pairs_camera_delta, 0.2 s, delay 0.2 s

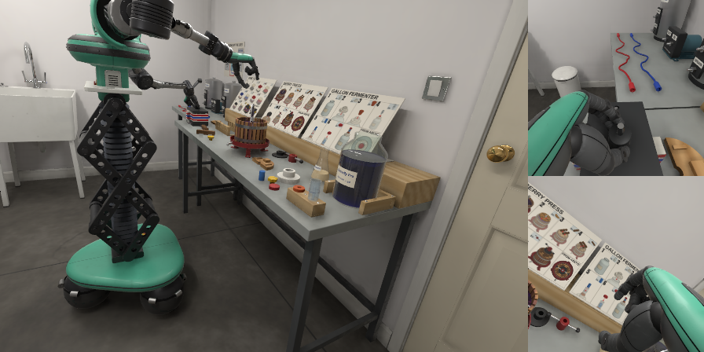R -56 -394 1135, 35 75 55, 80 -55 24, 32, tips 15 14 124, 15 79 125, 6 44 74, -10 40 66, -22 39 59. L -483 -502 1984, 35 63 69, 67 35 -65, 26, tips 15 -27 124, 24 -68 125, 7 -68 124, -10 -43 56, -22 -42 51. Base. Camera 1184, 10 -93 -35

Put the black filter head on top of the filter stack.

R: position x=+0 y=+0 z=+0 grip=-1 thumb thumb_x=+0 thumb_y=-1 thumb_z=+0 index index_x=+0 index_y=+1 index_z=+0 middle middle_x=+0 middle_y=+0 middle_z=+0 ring ring_x=+0 ring_y=+0 ring_z=+0 little little_x=+0 little_y=+0 little_z=-1 | L: position x=-2 y=+10 z=+3 rotation rx=-0.9 ry=+0.4 rz=-1.2 grip=-14 thumb thumb_x=-1 thumb_y=-14 thumb_z=-4 index index_x=-1 index_y=+9 index_z=-2 middle middle_x=+0 middle_y=+5 middle_z=-2 ring ring_x=+0 ring_y=+1 ring_z=+0 little little_x=+0 little_y=+0 little_z=+0 | base forward=+0 left=+0 turn_left=+0.0
